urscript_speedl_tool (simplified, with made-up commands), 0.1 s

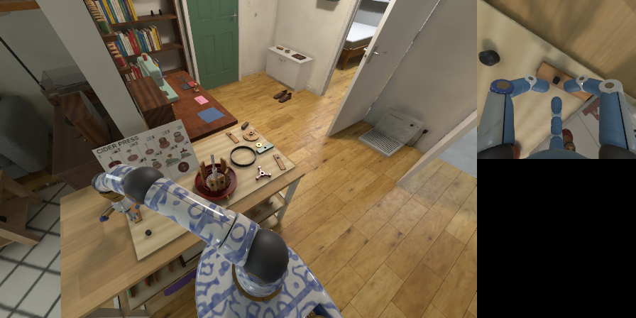R -495 804 365, 0 100 0, -57 0 82, 26, tips 0 -21 132, 18 10 133, -18 10 133. Base. Camera 855, 0 75 66, 100 0 0

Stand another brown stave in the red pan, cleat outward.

speedl(in_tool([0.010, -0.004, 0.083, -0.03, -0.03, 0.05]), a=5)
rq_move(208)
set_thumb([0.000, 0.000, 0.000])
set_index([0.000, 0.000, 0.000])
set_middle([0.000, 0.000, 0.000])
set_base([0.000, 0.000, 0.00])
